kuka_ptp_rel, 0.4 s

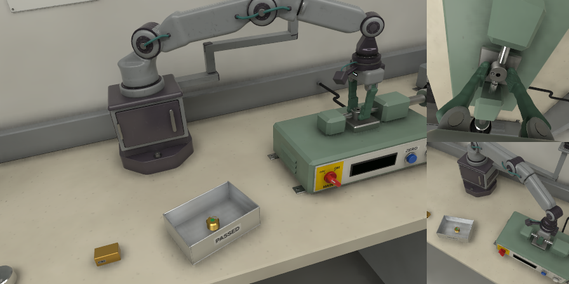R joints -64 74 34 1 72 -26, 251 525 1002, -1 1 -100, -100 0 1, 31. Camera 920 -3 1427, -84 17 -52, 26 96 -10

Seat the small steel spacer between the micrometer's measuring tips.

GRIP(60.0)
